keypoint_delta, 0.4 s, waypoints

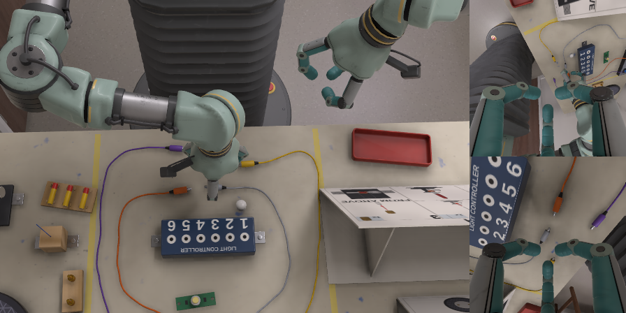R -11 989 372, 0 100 0, 5 0 100, 25, tips 0 -21 132, 18 10 132, -18 10 132. L 164 771 451, -34 94 -1, 20 6 -98, 26, tips 0 21 133, 18 -10 133, -18 -10 133. Base. Camera 1055, 3 92 38, 100 -3 0

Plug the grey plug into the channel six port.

R497568498501500496501500505t500500500i500500500m500500500 L500500500501500495499500504t500500500i501500500m499500500 B500500500
